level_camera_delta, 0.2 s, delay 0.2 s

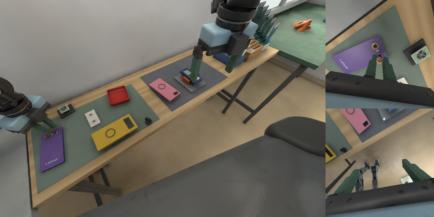R 142 224 295, 0 100 0, 93 0 36, 110. L -414 409 211, -1 100 0, 14 1 99, 16. Base. Camera 452, 0 80 59, 100 0 0

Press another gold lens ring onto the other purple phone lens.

R500500500 L501519500500500499484
